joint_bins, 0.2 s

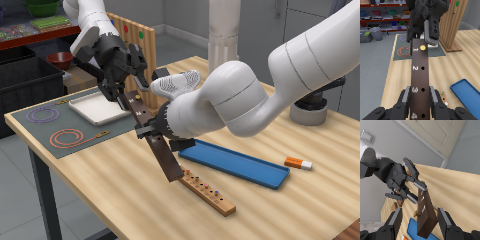R joints -34 69 -74 101 8 28 13, 523 -22 200, 0 88 -48, 47 -42 -77, 57. L joints -32 58 -53 102 -26 34 109, 525 73 163, 0 -84 -54, -100 -1 0, 29. Camera 867 750 592, -45 -75 -48, -86 52 -1

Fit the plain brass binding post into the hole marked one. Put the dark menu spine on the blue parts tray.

127 134 118 128 154 131 167 170 128 128 128 128 128 128 128 0
